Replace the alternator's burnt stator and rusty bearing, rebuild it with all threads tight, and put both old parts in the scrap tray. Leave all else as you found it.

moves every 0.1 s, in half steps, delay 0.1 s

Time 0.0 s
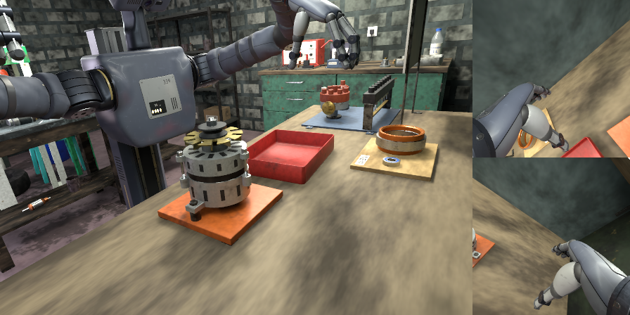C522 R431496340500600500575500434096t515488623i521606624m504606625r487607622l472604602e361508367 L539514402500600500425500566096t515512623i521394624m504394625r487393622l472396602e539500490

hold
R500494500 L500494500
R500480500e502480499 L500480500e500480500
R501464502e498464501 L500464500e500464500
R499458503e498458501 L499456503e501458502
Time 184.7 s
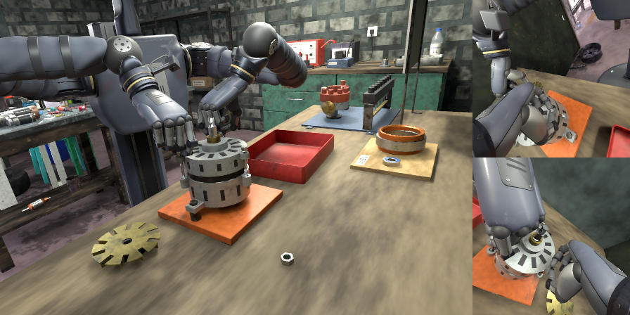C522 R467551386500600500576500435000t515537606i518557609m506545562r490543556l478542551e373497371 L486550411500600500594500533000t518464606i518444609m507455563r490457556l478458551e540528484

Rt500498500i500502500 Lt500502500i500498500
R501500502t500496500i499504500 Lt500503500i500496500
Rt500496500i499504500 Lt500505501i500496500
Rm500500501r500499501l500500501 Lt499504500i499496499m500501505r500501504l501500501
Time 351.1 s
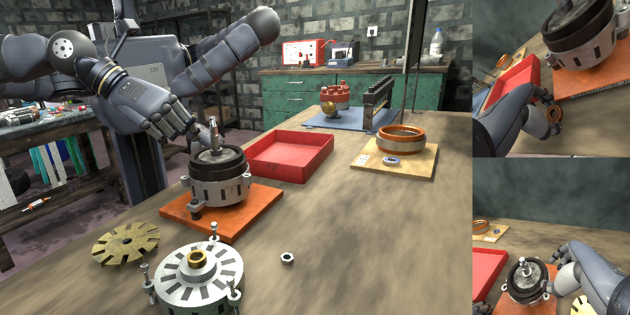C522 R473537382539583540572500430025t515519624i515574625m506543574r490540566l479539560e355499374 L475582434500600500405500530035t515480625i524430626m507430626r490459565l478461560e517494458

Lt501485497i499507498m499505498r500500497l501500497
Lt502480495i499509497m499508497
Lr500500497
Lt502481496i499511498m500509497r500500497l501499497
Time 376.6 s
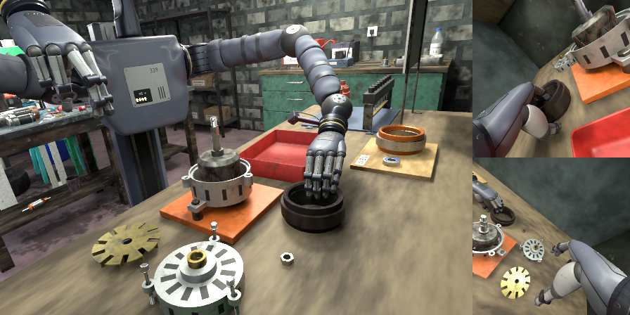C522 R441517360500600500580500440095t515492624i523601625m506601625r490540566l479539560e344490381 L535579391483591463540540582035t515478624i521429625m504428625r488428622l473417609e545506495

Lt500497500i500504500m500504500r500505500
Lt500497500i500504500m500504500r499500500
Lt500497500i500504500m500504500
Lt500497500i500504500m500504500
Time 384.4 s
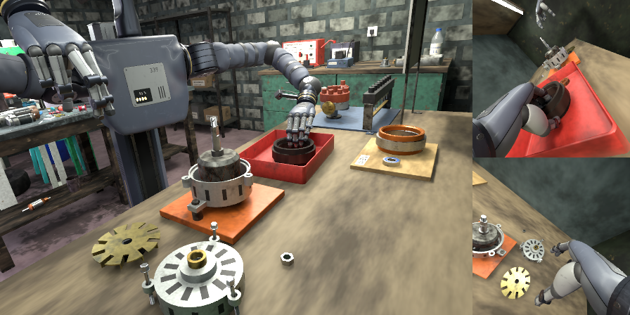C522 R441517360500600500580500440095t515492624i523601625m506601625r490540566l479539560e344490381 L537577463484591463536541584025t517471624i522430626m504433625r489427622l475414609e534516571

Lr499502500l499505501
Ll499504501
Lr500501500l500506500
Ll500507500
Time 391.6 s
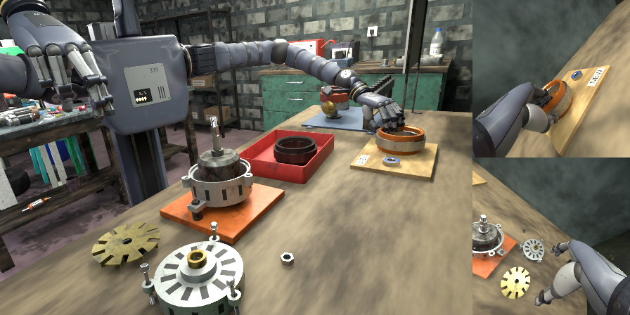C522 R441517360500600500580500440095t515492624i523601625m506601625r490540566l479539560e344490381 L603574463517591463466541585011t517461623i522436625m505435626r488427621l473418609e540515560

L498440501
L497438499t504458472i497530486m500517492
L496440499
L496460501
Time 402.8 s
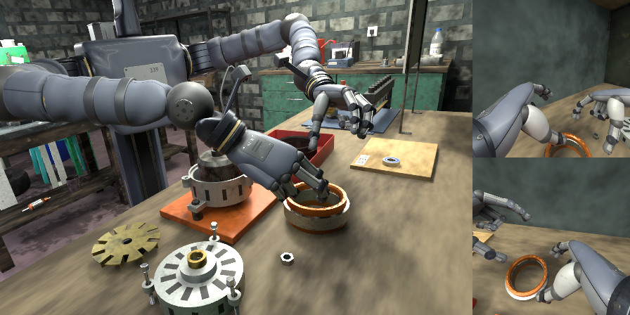C522 R520560364539583540572500430083t515497625i523596626m506596625r490540566l479539560e404511373 L540544377474569433439541567084t515503624i524404625m506404625r490460566l478461560e546497501

L505528519518476519500e490472491
L504530522519476518500e491474493
L499534528523478517500e492476495
L497536533523480517500e492478496
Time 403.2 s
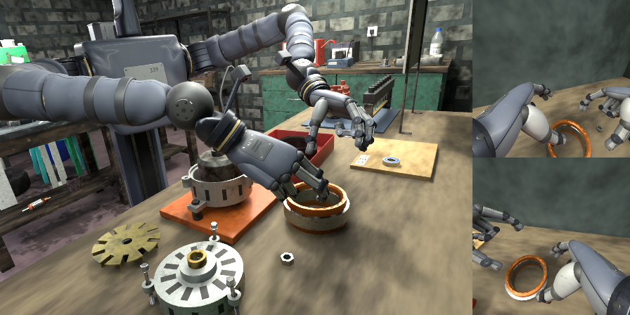C522 R520560364539583540572500430083t515497625i523596626m506596625r490540566l479539560e404511373 L541551382475575438422523558084t515503624i524404625m506404625r490460566l478461560e544491500

L494536536525480516500e493482498
L492538541527480516500e499496503
L491528533522484513500e501502504
L495512517e501500502
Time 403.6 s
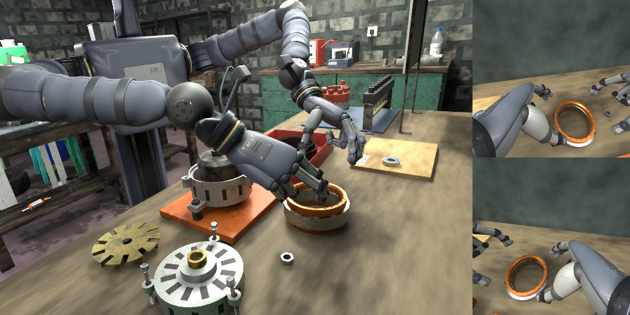C522 R520560364539583540572500430083t515497625i523596626m506596625r490540566l479539560e404511373 L540559391474582449412503548084t515503624i524404625m506404625r490460566l478461560e543488500

Le500500500
hold
hold
R499522503502500499500 L497522497e507526495
R499546504502498499500 L496546495502500499500e512550491
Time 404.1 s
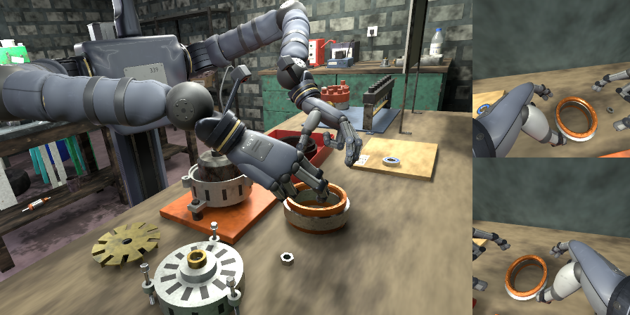C522 R520560364539583540572499430083t515497625i523596626m506596625r490540566l479539560e404511373 L539560392474583450412500547084t515503624i524404625m506404625r490460566l478461560e543489500

R499558503 L496556495
R501554502 L499554496
R499548503 L497548497
R501540504 L497538497
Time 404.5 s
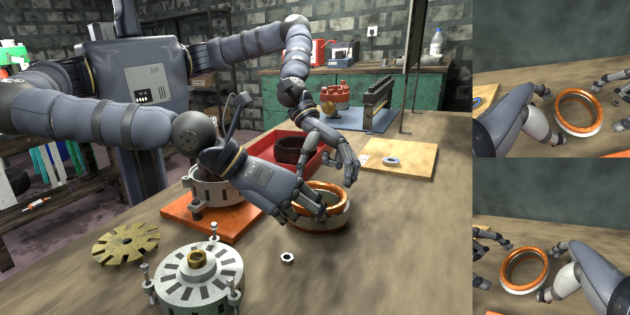C522 R520572365539583541572500431083t515497625i523596626m506596625r490540566l479539560e405517373 L539572391474583451412500547084t515503624i524404625m506404625r490460566l478461560e545498498

R508526510 L495524491
R514512514 L490510484
R517502517 L488502479e491498476
R516498520i501500500 L486500478
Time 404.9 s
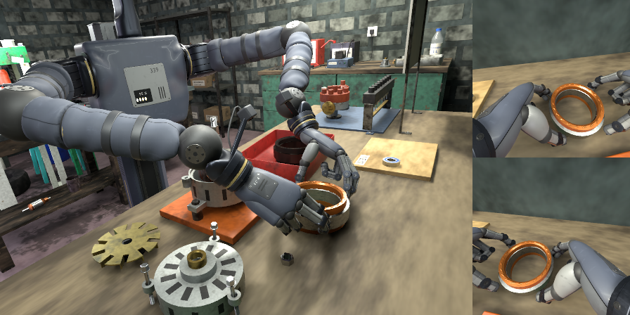C522 R522577366539583540572500431084t515497625i522597625m506596625r490540566l479539560e407521374 L538577388474583451411500546085t515503624i523402625m506404625r490460566l478461560e545503495

R517498524i502498500e519492506 L484498478
R520498527i503496501e520490508 L481498477t501499500i502505501
R521498529i503493502 L480498475t504497501i503507502
R522498530t505504501i504490502 L478498474t507494501i503509502
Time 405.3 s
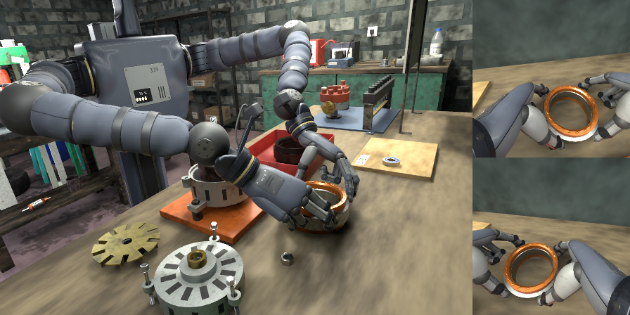C522 R525577369539583540571500430092t509493623i521604623m506597625r490540566l479539560e410519375 L536577385475584451411500546093t508508623i522397624m506403625r490460566l478461560e543503491

R518500527t508507502i503490503m501498500 L479500478t511492502i503512503
Rt508518503i502486503m501492500r500501498l500501498 Lt510486503i502512503m501506500l500500499
Rt507531503i502479504m501485500r500500497l501500497 Lt509475504i502518504m501512501r500500498l501500497
Rt508544500i501472504m501478499r500500497l501500497 Lt509462502i502525504m501519500r500500497
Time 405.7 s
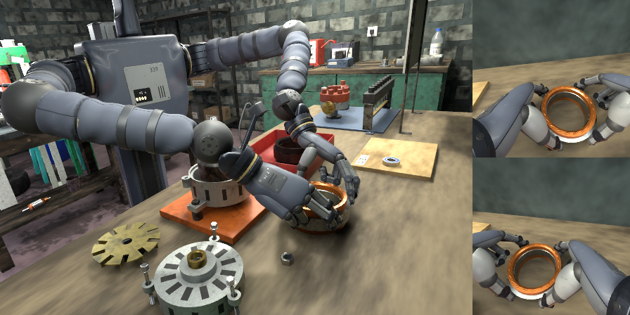C522 R526577369539583539571500429096t507492623i521606623m504600625r490540565l479539558e411519376 L536577383475584451411500545095t506508622i521395623m505401625r490460566l478461559e542503489

R513498525t509545500i501471504m502477499r500500497l501500497 L482498485t510455500i502528504m501522499r500500497l501499497
R513490525t509547499i501470504m502476499r500500497 L481490488t510450498i501530503m501524498r500500497
R511480526t510550497i501468503m502474498r500500497l500500498 L481480488t511447497i501532503m501525498r500500497l500500498
R511468526t511554495i501466503m502472497r500500497l500500498 L480468486t512446496i501533503m501526497r500500497l500500498
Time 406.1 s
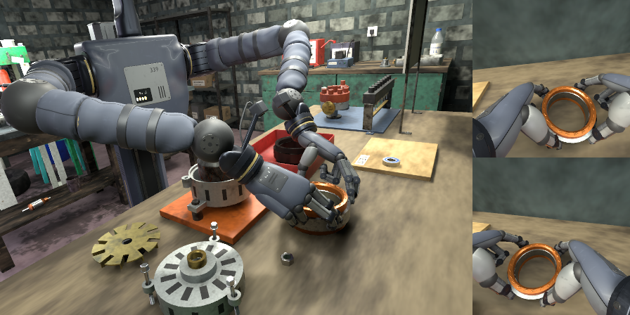C522 R526576369538584539570501429094t504494623i521606623m504599625r490540561l479539555e411518376 L536576383475584452410499545090t503504623i520396624m505403625r490460562l479460556e542502489

R511456526t512553496m502473498l500501498 L480456486t513452497i502530502m501523497r500500497l500500498
R510444526t513551497i502468503m502474498r500501498l500501498 L481444488t513456499i502528503m501521498r500499497l500499498e493468498
R510436526t513549498r500501498l500501498 L481436488t513459500i502526503m501520498l500499498e492462501
R511432526 L481432488t513460500i502525503m501519499l500499498e490460502
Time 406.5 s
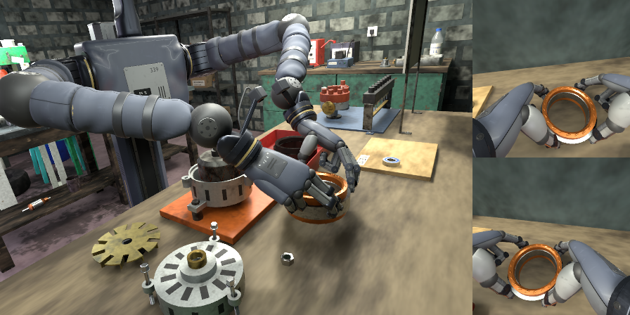C522 R526568369539584539570500429093t502495623i521606623m504599625r491541558l479540552e410515375 L536568383476584452410499544089t501504623i520397624m505403625r491459558l479460553e542498490

R511432526t513550497r499501499l500501499 L481432488t514457499i502527503m501521498r499499499e491460503
R511432526t513549498m502475498 L483432489t514454499i502528503m501522498l500499499e491462503
R510430528t513547499i501470504m502476499r499501499 L483430489e491466505
R510432528t514546500i502471504m502477499r500501499 L481432490t514454498r500499499e489466506
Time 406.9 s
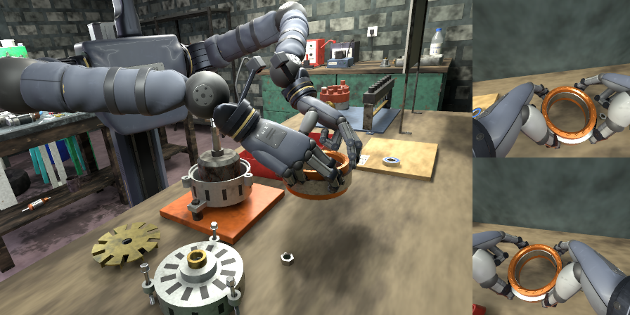C522 R526556369539584539570500429093t501494622i521605623m504599625r490541557l478541551e409509375 L536556383476584452410500544089t501504623i520397624m504404625r490459557l478458551e541490492

R510432526t514546499m502476499r500502499 L481432488t514453498i502529503e489468504
R510432526t514553496i501467503m502473497 L481430488t514452498m502523498r500498499e489470504
R511432526t514560493i501463503m502469497 L481430488e489470504
R511438526t515562491i501461502m502468496 L481438490t514452497e491474503
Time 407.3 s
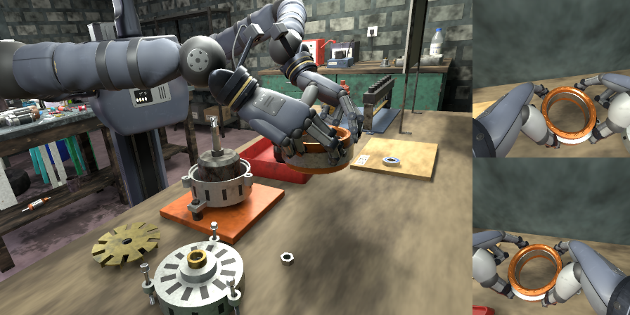C522 R526544369539584539570501429093t502495622i520606623m503599625r490543556l478541551e409503375 L536543383476584452410500544088t501504623i519397624m504403625r490457556l478458551e539484494

R510448526t515562491m502467496 L481448490t514451497i502530502m502524497e492480501
R510466526 L481466490
Rt515559493i501463502m502469496
Rt515553496i501466503m502472497
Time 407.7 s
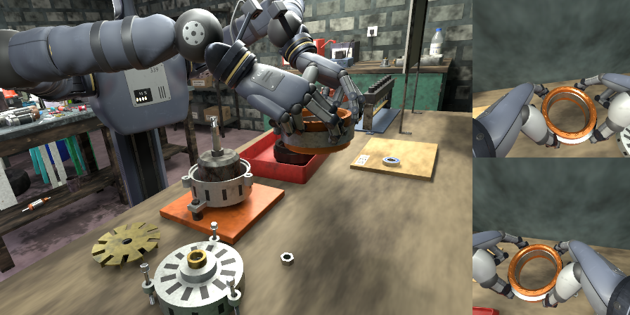C522 R526536369539584539570500429092t500495622i520605623m503599625r490543556l478541551e409499376 L536536383476584452410500544088t501503623i519397624m504404625r490457556l478458551e538480495

Rt515549498i502469503m502475498 Lt514453498m501523498
R508486529t514545500i502471504m502477499 L480484490t514454498i503528503m501522498
R497468533 L468468494
R484448538t514549498i502469503m503475498 L453448500
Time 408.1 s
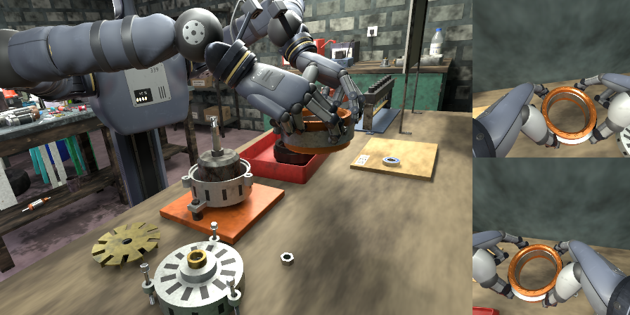C522 R525536369539584539570501429093t501495622i520606623m503599625r490543556l478541551e409499376 L536536383476584452410499544088t500503623i520397624m504404625r490457556l478458551e538479495

R470438541t515556495i501465503m503471497e471466498 L442438504
R463438545t516561492i501462502m502469496 L435438509
R454446549t515558494i501463503m502470497 L426446512e481464507
R444458552t515556495i501465503m502471497 L416458515e481464505
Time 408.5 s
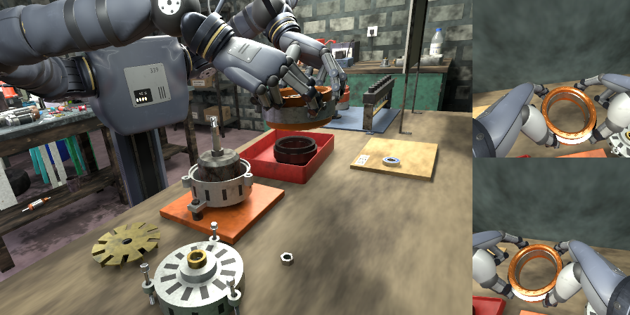C522 R517525372539583539570500428092t500495622i520606623m503599625r490543556l478541551e401493375 L527525386476584451410500544088t500503623i520397624m504404625r490457556l478458551e536474498

R434472553t515554496i502466503m502472497 L407474519e481470500
R429484556 L401484521e480474497
R426490559t516556495i502465503m503471497 L397488522e478474493
R426490559t516555495 L398492524e477474489
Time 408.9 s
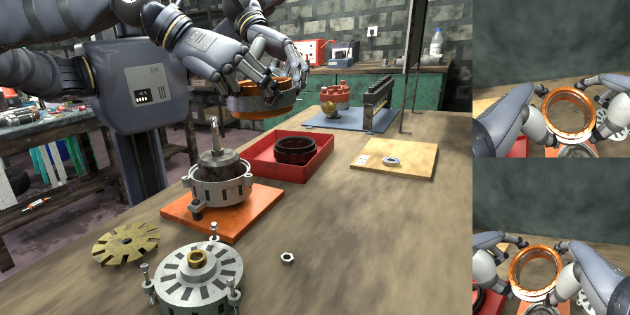C522 R501522379540583539570500428092t499495622i520605623m503599625r490543556l478541551e386489373 L511522392476584451410500544088t500503622i519397624m504403625r490457556l478458551e532468500

R427492558t516553496i502466503m503472497 L400492523e476474485
R429492556t516552497i502467503m503473498 L403492520e472476482
R442492551 L416492515t515453498i503530503e475480484
R461492544t516553496i502466503 L433494509e480484486
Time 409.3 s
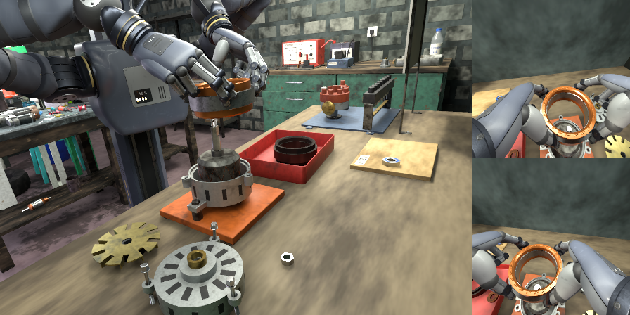C522 R483521385540583539569500428092t499495622i520606623m503599625r490543556l478541551e369489373 L493521399476584451410500544088t499503622i519397624m504403625r490457556l478458551e527462498

R485494535t517557494i501464503m502470497 L458494500
R502496529t517556495m502471497
Rt517553496i502466503m503472497 Lt516452497m502524497
R511494524t517551497i502467503m503473498
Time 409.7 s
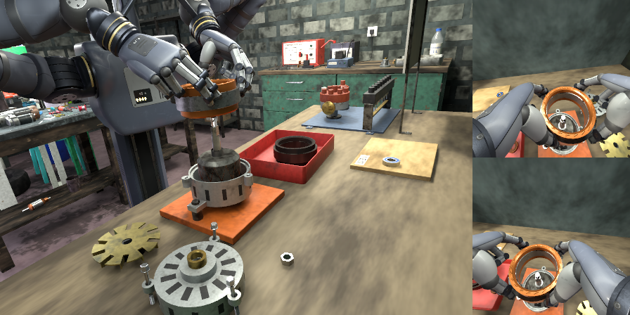C522 R478521387539583539570500428089t497497622i520605623m502598625r490543556l478541551e362490374 L488521401476584451410500544088t498503622i519397624m503403625r490457556l478458551e524460496

R509494524t518544499i502471503m503477498 L484494491t518452497i503531502
R511506526504492499500t518541499i503472503m503478498 L485506493499508504500
R514522527505492502500t518543499i503471503m503477498 L487522494500506506500
R516536526504492501500t518545498i502470503m503476498 L490534491500506506500
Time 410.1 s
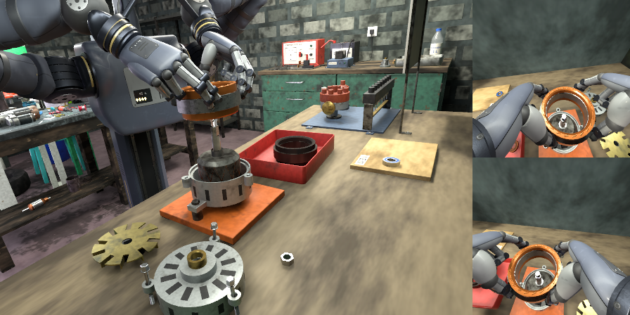C522 R479523388538583540570502429087t496499622i520604624m503597625r490543556l478541551e363491374 L488523401475584452410498544087t497502622i519397624m503403625r490457556l478458551e525460497

R515542524504492499500 L488542491t518453498i503530503m502524498
R511548526 L486548490e506520475
R510552526 L484552491t518454499e504520471
R509550524 L481548490e504524471
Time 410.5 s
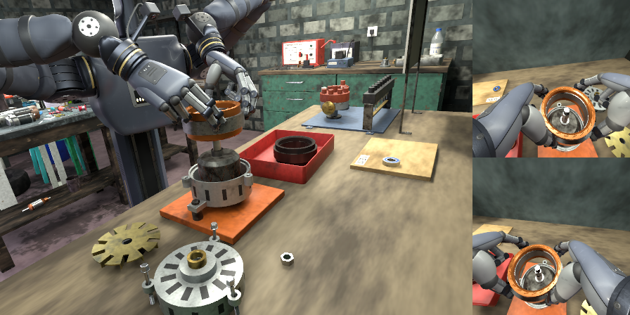C522 R479534388536584541570505429087t496499622i520604624m503597625r490543556l478541551e364494373 L489534401474584453410497544087t497502622i519397624m503403625r490457556l478458551e527464493

R509542524 L483540489t518453498e503522473
R509524524 L483522489
Lt518451497i503531502m502525497
hold
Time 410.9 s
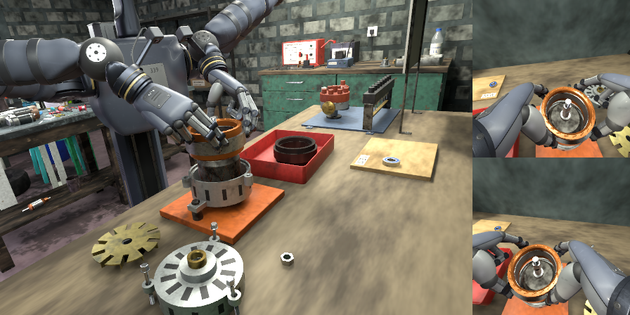C522 R479542388536584541570505429087t496499622i520604624m503597625r490543556l478541551e364498372 L489543401474584453410496544087t497502622i519397624m503403625r490457556l478458551e528469489

hold
R513500523 L487500488
R514508521 L488508485t518453498m502524498
R512512521 L486512486
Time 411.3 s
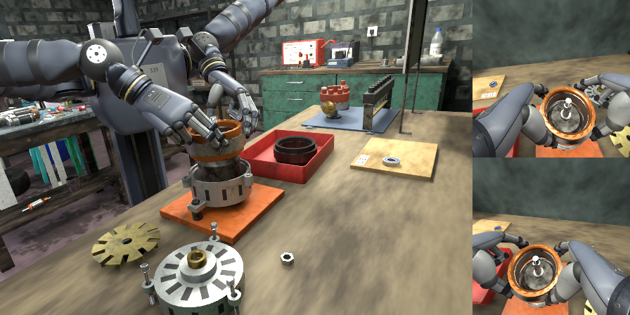C522 R479543388536584541570505429087t496499622i520604624m503597625r490543556l478541551e364499372 L489544401474584453410497544087t497502622i519397624m503403625r490457556l478458551e528469489

R511512524 L484512486
R509514524 L483512489t518454498i503530503
R509514524e512502498 L483512489
R511514524 L485512488
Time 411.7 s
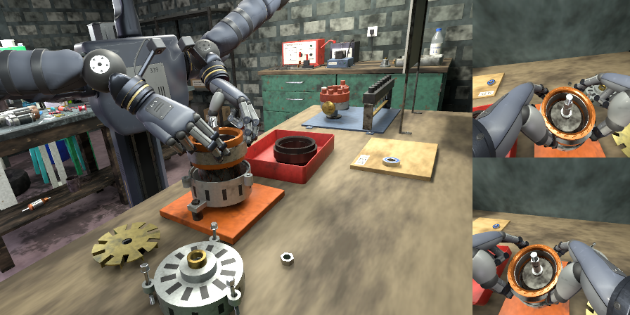C522 R479548388536584541570505429087t496499622i520604624m503597625r490543556l478541551e365501371 L489548401474584453410496544087t497502622i519397624m504403625r490457556l478458551e529472487

R511514524 L485514488e508522487
R511514526 L485514488t518453498e510530488
R511514526 L483512489e513532489
R509514524 L483512489e510530488
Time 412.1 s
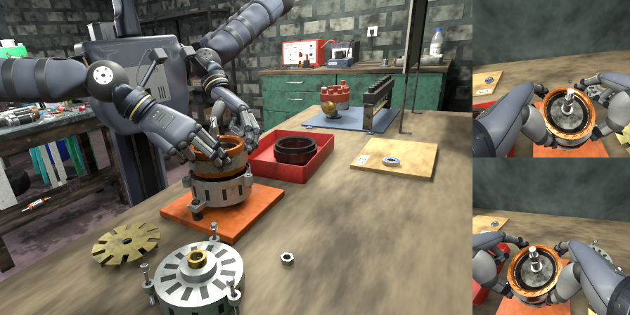C522 R480552388536584541570505429087t496499622i520604624m503597625r490543556l478541551e365502371 L489552401474584453410497544087t497502622i519397624m503403625r490457556l478458551e531476485

R509514524 L485512488e509530488
R511514526 L485512488t518452497m502525497e509530490
R511512526 L486512490e509528490
R511504526 Le504518492
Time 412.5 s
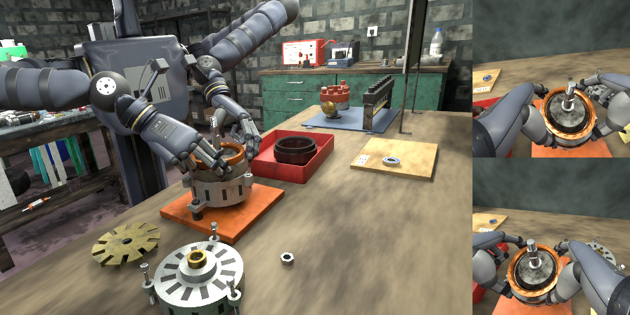C522 R480557387536584541570505429087t496499622i520604624m503597625r490543556l478541551e366504371 L489557401474584453410497544087t497502622i519397624m504403625r490457556l478458551e534483483

L483498489
hold
Rt518544499i502471503m503477498 Lt518454498m502524498
L485498488
R511506526 L485502488
R511510526 L485506488
